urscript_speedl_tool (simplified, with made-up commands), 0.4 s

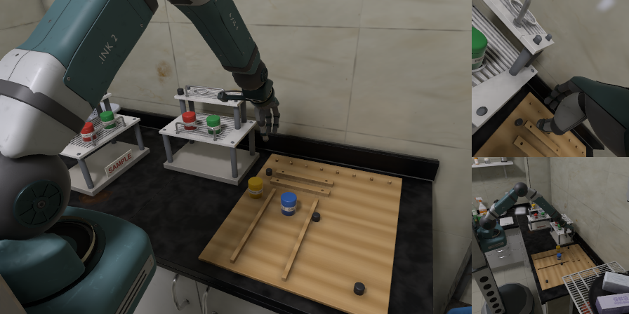R 64 449 831, 7 100 -4, 42 1 91, 34, tips 15 22 125, 24 71 125, 6 72 125. Base. Camera 601, -3 53 84, 100 6 0

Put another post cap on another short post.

speedl(in_tool([0.014, 0.001, 0.185, 0.00, 0.00, 0.00]), a=5)
rq_move(163)
set_thumb([0.000, 0.000, 0.000])
set_index([0.000, 0.000, 0.000])
set_middle([0.000, 0.000, 0.000])
set_base([0.000, 0.000, 0.000])
